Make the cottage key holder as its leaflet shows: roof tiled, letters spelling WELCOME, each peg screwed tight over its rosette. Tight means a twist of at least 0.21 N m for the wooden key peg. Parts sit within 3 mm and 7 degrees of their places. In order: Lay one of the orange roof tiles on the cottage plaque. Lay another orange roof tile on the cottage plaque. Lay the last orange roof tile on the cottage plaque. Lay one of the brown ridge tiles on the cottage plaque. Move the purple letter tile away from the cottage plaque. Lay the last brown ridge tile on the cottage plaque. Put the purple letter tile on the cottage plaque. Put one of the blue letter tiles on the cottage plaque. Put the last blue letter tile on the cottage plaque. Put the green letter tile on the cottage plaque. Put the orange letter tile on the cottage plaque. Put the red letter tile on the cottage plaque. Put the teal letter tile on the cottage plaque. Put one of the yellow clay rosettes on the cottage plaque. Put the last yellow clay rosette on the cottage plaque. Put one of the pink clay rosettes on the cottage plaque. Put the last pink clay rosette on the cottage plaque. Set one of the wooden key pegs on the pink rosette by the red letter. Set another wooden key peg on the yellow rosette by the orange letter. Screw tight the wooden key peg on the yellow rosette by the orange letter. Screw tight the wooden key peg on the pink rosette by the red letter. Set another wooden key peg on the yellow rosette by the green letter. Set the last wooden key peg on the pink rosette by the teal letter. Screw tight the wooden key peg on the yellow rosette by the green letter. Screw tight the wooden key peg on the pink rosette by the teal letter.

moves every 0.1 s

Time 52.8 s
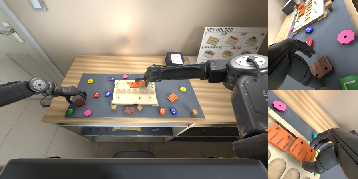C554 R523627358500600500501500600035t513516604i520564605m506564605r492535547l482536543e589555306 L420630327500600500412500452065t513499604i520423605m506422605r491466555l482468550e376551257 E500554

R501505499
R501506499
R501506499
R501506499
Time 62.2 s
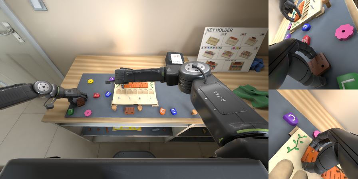C554 R485631358499600501500499600035t513515604i520563606m505563605r491536547l482535543e556566312 L420635328500600500412501453054t513494605i520427605m506427605r491466555l482468550e377553259 E500554

R501500499500499499500t500512498i499494499m500494499 Lt500495500i500505500m500506500
R501500499500498499500t500499500i500499500m500499500 L501499500499500501500t500489500i500511500m500511500
R501500499500499499500i500501500m500501500 Lt500488500i500512500m500512500
R501500499499501500500t500499500i500502500m500502500 Lt500490500i500507500m500505500
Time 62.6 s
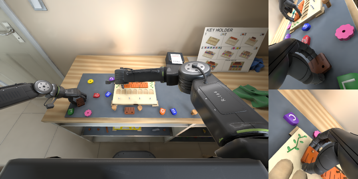C554 R485631358500600501499499600039t513513604i520564606m505564605r491536547l482535543e556566312 L420635328500600500412500453038t513487605i520437606m506436606r491466555l482468550e377553260 E500554

Rt500499500i500503500m500503500 Lt500498499i500501499
R501499499t500498500i500503500m500503500 L500499499t501489498i499505499m499505498r500500499l500499499
R501496500500500500500t500495500i500506500m500506500r500499503l500500501 L500497499t502480496i499510498m499510497r500500498l501500498
R501490500t500497500i500506500m500506500l500498504 L503493500t502477495i499511498m499511496l501500498
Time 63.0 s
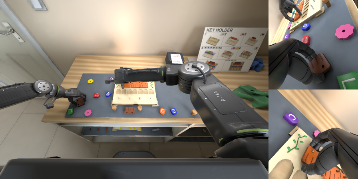C554 R485631358500600500500500600047t513509604i520569606m505569605r491535548l482535544e556566312 L420635328500600500412500453036t513486604i520437605m505437605r491466554l482467548e377552260 E500554

R501483499i500504500m500503500r500499506l500499503 L513485505500496500500t502477495i499512498m500512497r500500498l501500498
R503477496i500500499e504486503 L525480510500491500500t501477494r500500498l501500498
R513477486500497500500i500499500m500499500l501499503e517482503 L539480516500485500500i499512498r500500498
R526478473500494500500r500500502e533475502 L548484521501481500500r500500498l500500498e510496525
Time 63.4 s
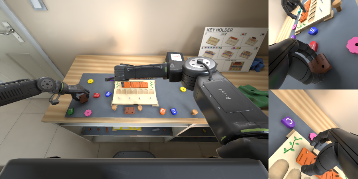C554 R487624356500600500498500600049t513509604i520570605m505571605r491535553l482533548e558562313 L428629332500600499417499444036t512485604i520437605m506437606r492466552l483467546e378551262 E500554

R541485457500490500500m500499500e547464499 L551488522501480500500e511499530
R552491445500488500500r500500501l500500502e557464494 L552489522501480500500t502477494m499512496r500500498l500500498
R559496437499487500500r500500501e562471488 L554490523501479500500
R561498434499487499500 L558491525501477500500r500499498l500499499
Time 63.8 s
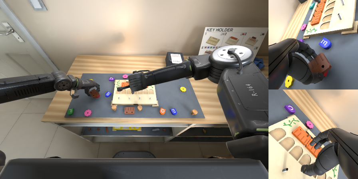C554 R503621339500600502485498599048t513509604i520570605m505570605r491534555l482533550e575551311 L444626339499600499432498427036t512485604i520437605m505437605r492466549l482467544e382550272 E500554

R562500433498486499500r500499501 L566492529501473500500
R560500434498486499500e567495469 L572493533502471500500
R555500440498487500500e562497465 L577493535502469499500r500499498l500499499
R546500450499490500500 L580493536502468499500
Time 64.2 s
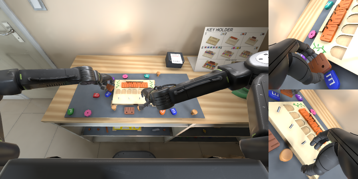C554 R521621319500600501471499596048t513509604i520570605m505570605r491534556l482533550e596549302 L467624350499600499458498409036t512485604i520437605m505437605r492465548l482466543e394553290 E500554

R530500466499493500500 L580495535502468499500
Re519505485 L578497534502468500500e582517551
L567502528501473500500e579509541
L553505522501478500500
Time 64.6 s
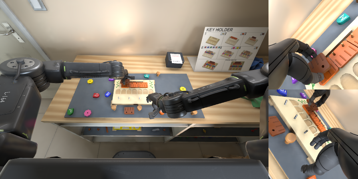C554 R526621313500600500467500594048t513509604i520570605m505570605r491534556l482533550e605550295 L491624361500600499490499401036t512485604i520437605m505437605r492464547l482466543e418558307 E500554

L532504513
L516502505501493500500
hold
hold
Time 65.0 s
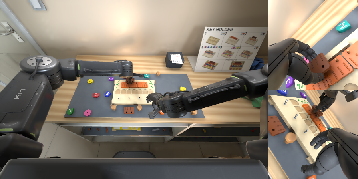C554 R526621313500600500466500594048t513509604i520570605m505570605r491534556l482533550e605550295 L497624363500600500499500400036t512485604i520437605m505437605r492464547l482466543e429558311 E500554

hold
R500500499
L499500500
L498500501
L498501501
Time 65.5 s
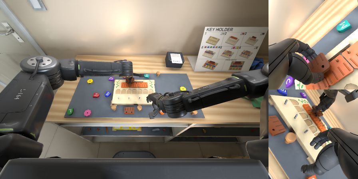C554 R526621313500600500466500594048t513509604i520570605m505570605r491534556l482533550e605550295 L496625363500600500499500400036t512485604i520437605m505437605r492464547l482466543e429559311 E500554

L498502500
L499504500
L499505499
L500505499
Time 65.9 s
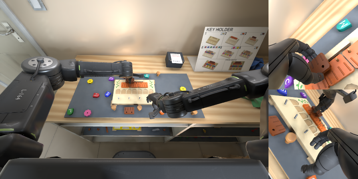C554 R526621313500600500466500594048t513509604i520570605m505570605r491534556l482533550e605550295 L496626364500600500499500400036t512485604i520437605m505437605r492464547l482466543e429559311 E500554

L500505499
L500505499
L499505499
L499504499
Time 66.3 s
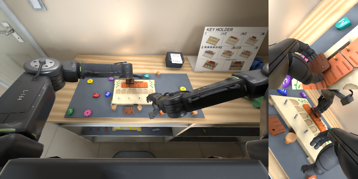C554 R526621313500600500466500594048t513509604i520570605m505570605r491534556l482533550e605550295 L496628364500600500499500400036t512485604i520437605m505437605r492464547l482466543e429560311 E500554

hold
hold
hold
L500500499501499500500t501488498i499506499m500506498
L500500499501498500500t500499500i500501500m500501500
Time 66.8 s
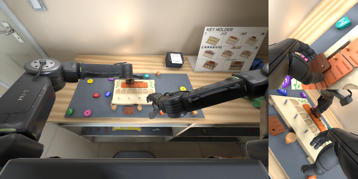C554 R526621313500600500466500594048t513509604i520570605m505570605r491534556l482533550e605550295 L496628364500600500499500400036t512486604i520437605m505437605r492464547l482466543e429561311 E500554

Lt500501500i500499500m500499500
L500500499500500500500t500501500i500498500m500498500
Lt500502500i500498500m500498500
L499499499t500502500i500497500m500497500
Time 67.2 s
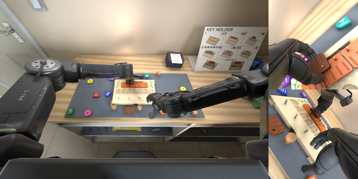C554 R526621313500600500466500594048t513509604i520570605m505570605r491534556l482533550e605550295 L496628364500600500500500400041t512488604i520435606m505435605r492464547l482466543e430561311 E500554

L499491499500501500500t501505500i500496500m500496500r500500502l500500502
L497484499r500501503l500501503
L488482502t500502500r500502506l500502505
R497500499500501500500 L475486506500501500500e481490495
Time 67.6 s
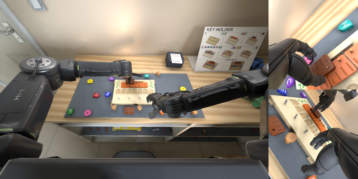C554 R526621313500600500466500594048t513509604i520570605m505570605r491534556l482533550e605550295 L495624364500600500499500400048t513492604i520431606m505431605r492466552l482467547e428559310 E500554

R484500499500505500500 L457492511t500499500r500500503l501500503e470490490
R466501499500511500500e455502532 L442496516500502500500r500500502l501500501e464491487
R444502499500518500500e416490549 L432500519500503500500t500499500r500500502l500500502e460493483
R429503499500523500500e383469551 L429503520500503500500
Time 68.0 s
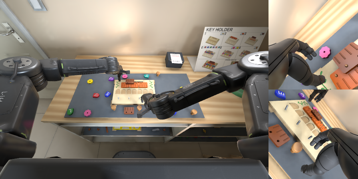C554 R515622313500600499479501598048t513509604i520570605m505570605r491534556l482533550e593551304 L477623370500600500496500400047t513491604i520431606m505431605r492466555l482467549e417556307 E500554

R429506499500523500500e375464537 L437507517l500500501
R439511498501520500500e392470520 L450512512500502500500
R461517497501513500500e426487507 L470513506
R482520498e458498502 L487511503
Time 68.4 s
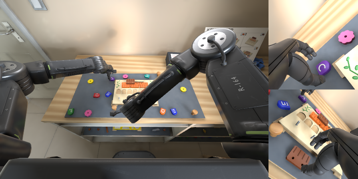C554 R498626313500600500500500600048t513509604i520570605m505570605r491534556l482533550e559541313 L462627374500600500494500400047t513491604i520431606m505431605r492466555l482467550e410557302 E500554

R496515499 L498507501
R501509499
hold
hold
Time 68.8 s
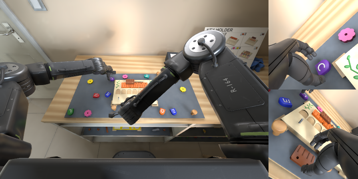C554 R496629313500600500501500600048t513509604i520570605m505570605r491534556l482533550e553542313 L461629374500600500494500400047t513491604i520431606m505431605r492466555l482467550e409558301 E500554

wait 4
L502499499
hold
hold
hold
